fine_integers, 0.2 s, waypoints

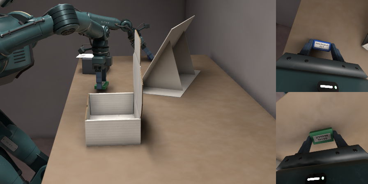R 424 52 28, 0 -1 -100, 12 99 -1, 69. L 632 575 27, 63 8 -78, 13 -99 0, 59. Base. Camera 599 -1502 500, -2 95 -31, 100 2 0
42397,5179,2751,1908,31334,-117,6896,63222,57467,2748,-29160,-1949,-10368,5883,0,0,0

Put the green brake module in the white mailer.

41003,4125,8151,3403,31142,301,5903,63123,57365,7447,-29148,-1946,-10387,4887,4,-19,0
